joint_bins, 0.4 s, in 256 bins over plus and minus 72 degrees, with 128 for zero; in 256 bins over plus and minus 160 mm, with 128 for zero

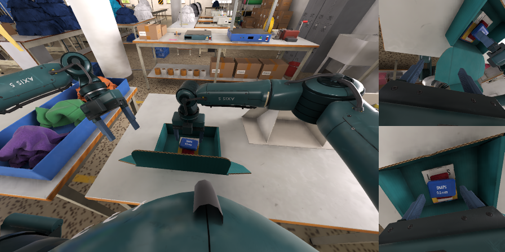R joints 92 6 -100 85 -87 80 79, 440 44 883, 1 0 -100, -1 -100 0, 85. L joints 89 68 -84 105 -54 93 51, 363 249 986, -34 -46 -82, 27 -88 39, 85. Torso joints 357. Base. Head 6 45. Camera 110 8 1287, 70 7 -71, 10 -99 0

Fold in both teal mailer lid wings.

138 138 142 134 144 139 128 198 107 137 124 130 160 114 120 197 128 128 128 128 128 128
